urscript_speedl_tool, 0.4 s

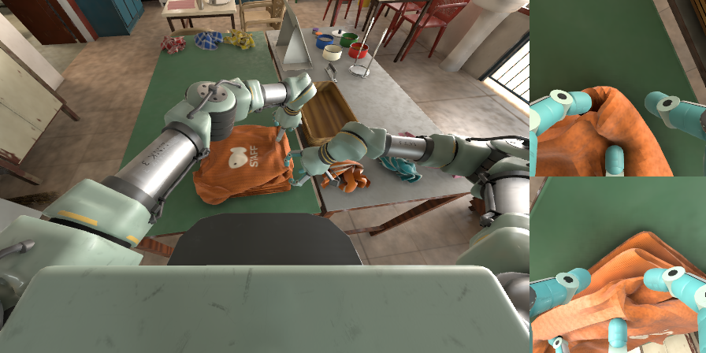R 102 523 345, -46 86 20, -86 -38 -35, 53, tips 0 -35 146, 29 17 147, -30 17 146. L 72 522 552, -11 94 33, 98 5 20, 57, tips 0 35 146, 30 -17 146, -33 -23 147. Base. Head 0 58. Camera 1393, 0 85 53, 100 0 0

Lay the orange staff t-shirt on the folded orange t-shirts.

speedl(in_tool([-0.018, 0.040, -0.105, 0.01, 0.02, -0.03]), a=5) # right
rq_move(138) # right
set_thumb([0.000, -0.010, 0.000]) # right
set_index([0.009, 0.005, 0.000]) # right
set_middle([-0.010, 0.006, 0.000]) # right
speedl(in_tool([0.061, -0.018, -0.095, -0.26, 0.03, -0.08]), a=5) # left
rq_move(127) # left
set_thumb([0.000, 0.010, 0.000]) # left
set_index([0.010, -0.006, 0.000]) # left
set_middle([-0.003, 0.002, -0.001]) # left
set_base([0.000, 0.000, 0.000])
set_head([0.00, 0.00])
